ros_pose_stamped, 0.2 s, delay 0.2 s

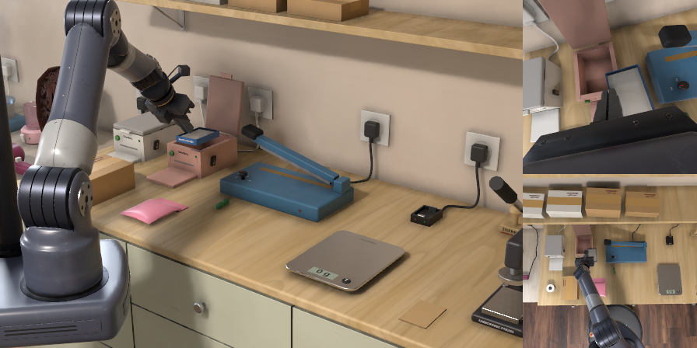R 320 610 144, 43 44 -78, 75 -66 4, 1. Camera 267 -1417 823, 11 92 -37, 99 -12 -1
pose: {position: {x: 0.3199, y: 0.6097, z: 0.1439}, orientation: {x: -0.858, y: -0.394, z: -0.307, w: 0.117}}
gripper: {position: 0.0014}

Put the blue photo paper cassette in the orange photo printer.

pose: {position: {x: 0.3091, y: 0.6818, z: 0.1419}, orientation: {x: -0.858, y: -0.380, z: -0.317, w: 0.135}}
gripper: {position: 0.0000}
